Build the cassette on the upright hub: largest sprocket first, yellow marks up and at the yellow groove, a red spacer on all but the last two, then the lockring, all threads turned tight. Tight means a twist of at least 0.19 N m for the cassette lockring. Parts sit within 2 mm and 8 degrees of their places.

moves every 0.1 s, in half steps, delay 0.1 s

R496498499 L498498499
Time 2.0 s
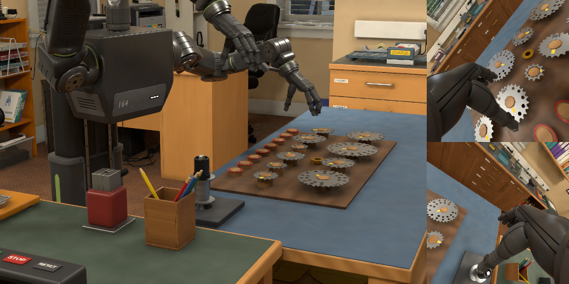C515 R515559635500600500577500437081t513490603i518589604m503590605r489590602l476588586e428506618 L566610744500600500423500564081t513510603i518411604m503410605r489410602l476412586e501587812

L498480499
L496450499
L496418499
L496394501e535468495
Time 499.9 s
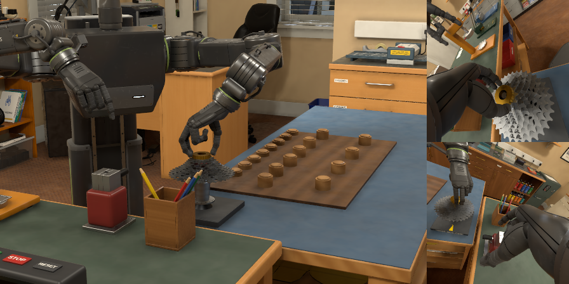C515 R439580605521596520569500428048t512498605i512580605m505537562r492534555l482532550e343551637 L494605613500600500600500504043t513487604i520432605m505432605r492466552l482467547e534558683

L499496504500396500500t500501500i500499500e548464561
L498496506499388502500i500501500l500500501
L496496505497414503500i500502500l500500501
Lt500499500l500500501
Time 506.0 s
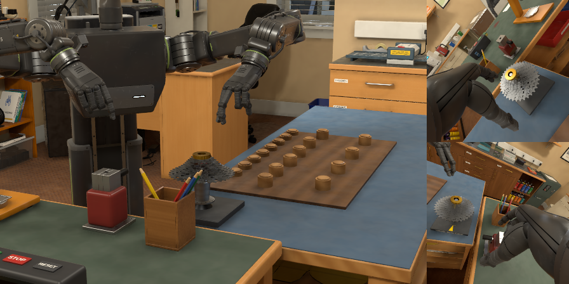C515 R439580605521596520569500428048t512498605i512580605m505537562r492534555l482532550e343551637 L513587625500600500568500574081t513510603i520411604m505411606r492466555l482467550e551546713

hold
hold
hold
hold
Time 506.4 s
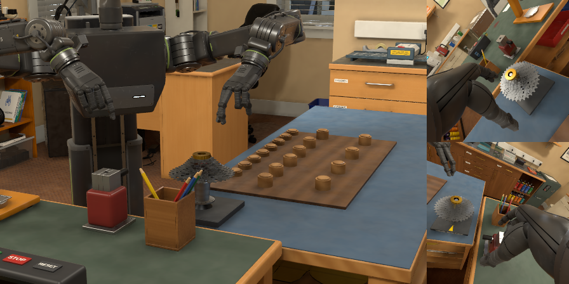C515 R439580605521596520569500428048t512498605i512580605m505537562r492534555l482532550e343551637 L513587625500600500568500574081t513510603i520411604m505411606r492466555l482467550e551546713

done
